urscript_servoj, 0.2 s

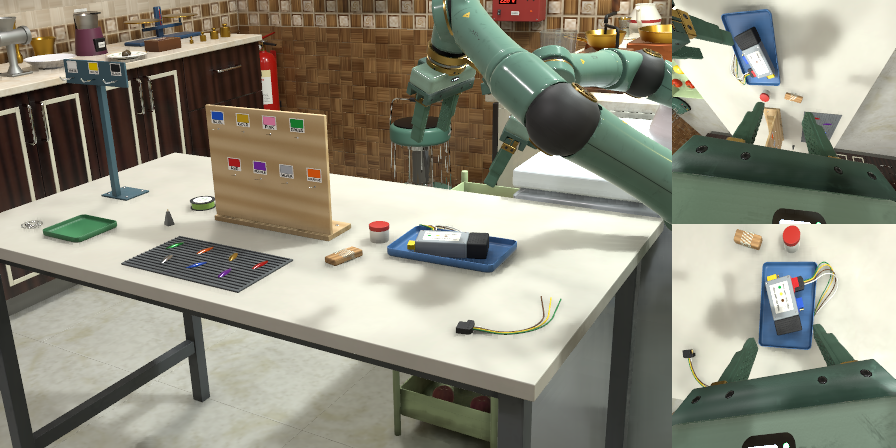R joints 133 -1 -87 79 -122 99 30, 590 112 166, 41 18 -89, 38 -93 -2, 78. L joints -22 135 71 81 150 -107 59, 622 278 283, 34 -16 -92, 19 98 -10, 54. Torso joints 118. Camera -107 1434 606, 60 -73 -34, -78 -62 -5
servoj([2.3171, -0.0233, -1.5126, 1.3775, -2.1355, 1.7250, 0.5235]) # right
rq_move(74) # right
servoj([-0.3773, 2.3515, 1.2357, 1.4073, 2.6205, -1.8704, 1.0286]) # left
rq_move(130) # left
set_torso([0.118])

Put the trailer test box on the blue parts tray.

halt
